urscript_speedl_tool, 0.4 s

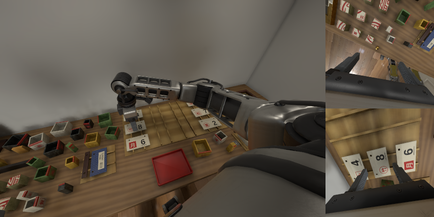R -136 429 340, 0 100 0, 31 0 -95, 71. L -401 333 -20, 0 100 0, 86 0 52, 110. Base. Head -31 45. Camera 486, 0 71 71, 100 0 0

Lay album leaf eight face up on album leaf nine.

speedl(in_tool([0.000, 0.000, 0.005, 0.00, 0.00, 0.00]), a=5) # right
rq_move(90) # right
speedl(in_tool([0.000, 0.000, 0.000, 0.00, 0.00, 0.00]), a=5) # left
rq_move(0) # left
set_base([0.000, 0.000, 0.000])
set_head([0.00, 0.00])
